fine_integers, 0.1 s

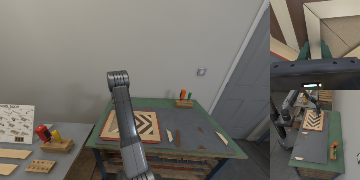R 588 169 851, 4 3 -100, -71 70 0, 30. Base. Camera -77 8 1517, 88 6 -47, 7 -100 0
58792,16928,85065,-11898,28567,265,3026,0,0,0

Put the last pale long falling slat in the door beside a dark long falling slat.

58660,16613,85014,-11917,28626,216,26,-2,12,0
